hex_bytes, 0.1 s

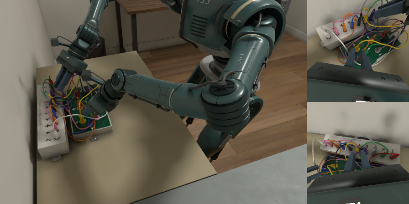R -336 515 712, -51 71 -48, -69 -1 72, 18. L -216 538 614, -65 72 24, 37 2 93, 18. Base. Camera 634, 0 64 77, 100 1 0

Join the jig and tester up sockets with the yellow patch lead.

7F883C7088517E2734D688197EC7287D67D48A9D68800800800
